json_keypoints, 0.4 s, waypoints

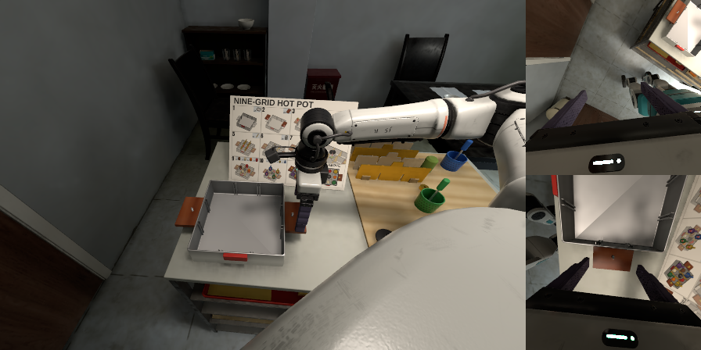R 370 -329 95, 0 0 -100, 76 -65 0, 112. L 302 322 496, 0 0 -100, 0 -100 0, 128. Base. Head -34 45. Camera 137 -46 576, 59 -40 -70, -57 -82 0
{"right": {"points": [369.6, -329.8, 215.4, 319.6, -286.6, 95.4, 420.6, -371.9, 95.4]}, "left": {"points": [301.6, 322.1, 616.4, 301.6, 248.0, 496.5, 301.5, 396.0, 496.4]}, "base": [0.0, 0.0, 0.000], "head": [-0.602, 0.781]}

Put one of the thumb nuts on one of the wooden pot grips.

{"right": {"points": [347.7, -405.0, 243.1, 328.6, -377.6, 123.3, 366.7, -431.2, 123.0]}, "left": {"points": [301.2, 321.8, 616.6, 301.4, 247.8, 496.6, 301.2, 395.8, 496.5]}, "head": [-0.600, 0.780]}
